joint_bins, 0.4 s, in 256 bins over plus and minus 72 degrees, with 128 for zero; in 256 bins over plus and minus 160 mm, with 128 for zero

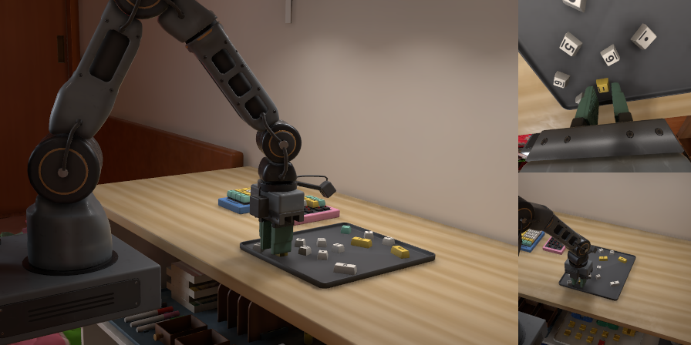R joints 24 18 126 0 36 -23, 386 -146 27, 0 0 -100, -2 -100 0, 24. Torso joints 375. Base. Camera -307 -1103 407, 55 81 -21, 83 -56 2

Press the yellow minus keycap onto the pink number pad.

128 129 128 128 126 128 57 128 128 128 128
